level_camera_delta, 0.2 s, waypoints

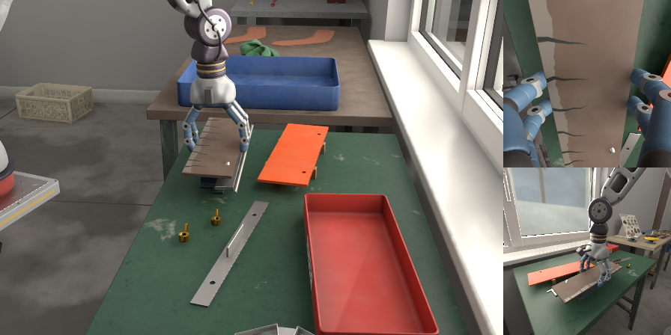R -74 470 1151, 5 100 0, 99 -5 -10, 91, tips 18 -50 148, 18 57 148, -18 57 148, -18 -49 147. Base. Camera 532, 0 42 91, 100 0 0

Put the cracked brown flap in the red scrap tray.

R500494500500500500485t500507500i500485501m500481501r500521498 B500500500
